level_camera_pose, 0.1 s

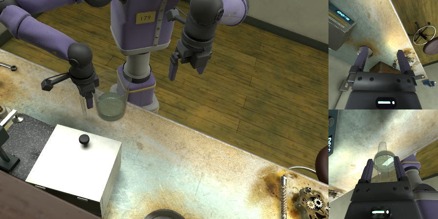R -143 687 524, 0 100 0, -53 0 85, 48. L 124 468 464, 0 100 0, 92 0 40, 68. Camera 802, 12 80 59, 99 -15 0
R464672381500600500447500585048 L531617366500600500592500540068

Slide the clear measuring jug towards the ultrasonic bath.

R464674381500600500447500585048
